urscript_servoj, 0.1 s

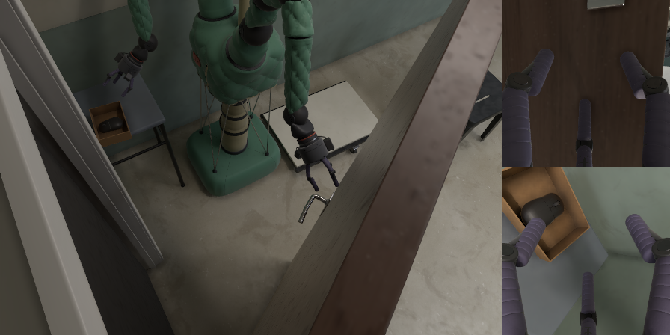R joints -6 24 56 96 20 -48 62, 545 -73 955, 76 5 -65, 64 5 76, 83. L joints 76 -4 23 111 38 -31 3, 104 779 1157, -8 83 -55, -83 -36 -42, 71. Torso joints 356. Camera 634 1074 2230, -28 -38 -88, -86 50 6
servoj([-0.1099, 0.4213, 0.9702, 1.6811, 0.3516, -0.8334, 1.0870]) # right
rq_move(46) # right
servoj([1.3220, -0.0771, 0.4063, 1.9361, 0.6581, -0.5487, 0.0561]) # left
rq_move(77) # left
set_torso([0.356])

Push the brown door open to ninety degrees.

servoj([-0.1102, 0.4214, 0.9702, 1.6811, 0.3528, -0.8340, 1.0864]) # right
servoj([1.4351, 0.0011, 0.4062, 1.7915, 0.4734, -0.4692, 0.1764]) # left
